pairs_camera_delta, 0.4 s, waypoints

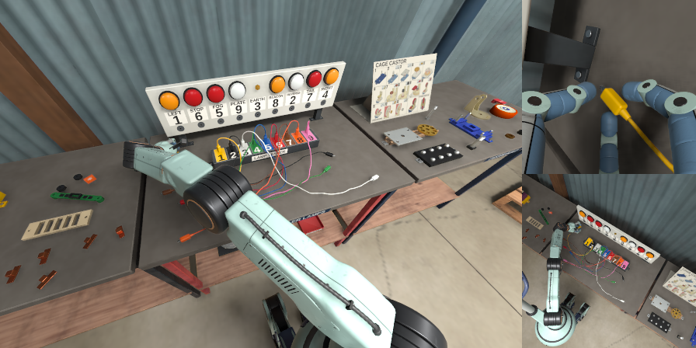R -357 -87 790, 0 -13 99, 0 99 13, 29, tips 0 -23 146, 20 11 147, -20 11 147. Base. Head -18 50. Camera 567, 0 -65 -76

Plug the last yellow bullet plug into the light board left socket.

position x=+0 y=+3 z=+3 grip=-26 thumb thumb_x=+0 thumb_y=+13 thumb_z=-5 index index_x=-16 index_y=-9 index_z=-7 middle middle_x=+16 middle_y=-10 middle_z=-7 | base forward=+0 left=+0 turn_left=+0.0 | head pan=+0.1 tilt=+0.0
